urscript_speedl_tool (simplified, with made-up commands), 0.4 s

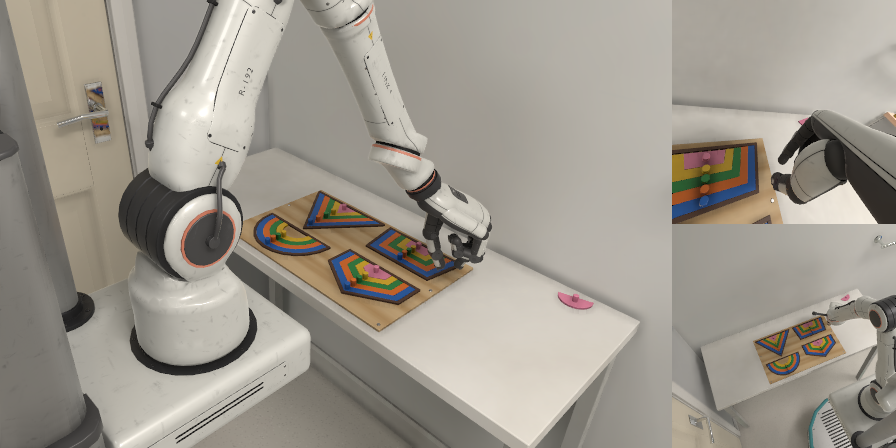R 249 626 937, 0 100 6, 100 0 6, 5, tips 21 47 176, 22 86 178, 9 62 105, -14 57 94, -30 55 85. Base. Camera 690, 2 51 86, 100 -3 0

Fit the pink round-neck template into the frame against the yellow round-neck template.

speedl(in_tool([-0.054, 0.226, 0.000, -0.01, 0.07, 0.19]), a=5)
rq_move(245)
set_thumb([0.000, 0.000, 0.000])
set_index([0.000, 0.000, 0.000])
set_middle([0.000, 0.000, 0.000])
set_ring([0.000, 0.000, 0.000])
set_little([0.000, 0.000, 0.000])
set_base([0.000, 0.000, 0.000])
